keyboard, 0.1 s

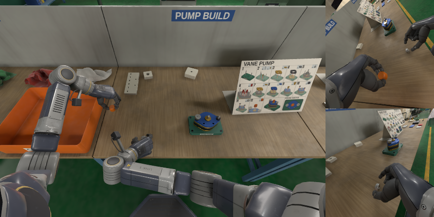R -98 643 308, -20 71 68, 96 0 29, 27, tips 15 18 124, 15 76 125, 6 43 75, -10 40 66, -21 39 60. L -243 553 425, 0 100 1, -94 0 -34, 21, tips 15 -27 124, 24 -63 126, 6 -62 125, -10 -43 56, -22 -42 51. Base. Head 0 53. Camera 706, 0 80 60, 100 0 0

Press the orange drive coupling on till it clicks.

R> f7 w5 e1 x1 L> x15
